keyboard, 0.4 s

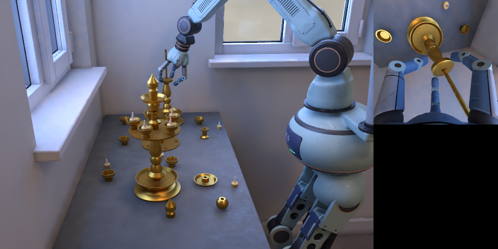R -71 447 1545, -32 93 20, -79 -38 48, 59, tips 0 -27 146, 38 20 146, -38 20 147. Base. Camera 648, 0 39 92, 100 1 0

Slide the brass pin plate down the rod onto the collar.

> d3 r3 s2 z11 thumb 0 -1 1 index -7 -3 0 middle 9 -4 0
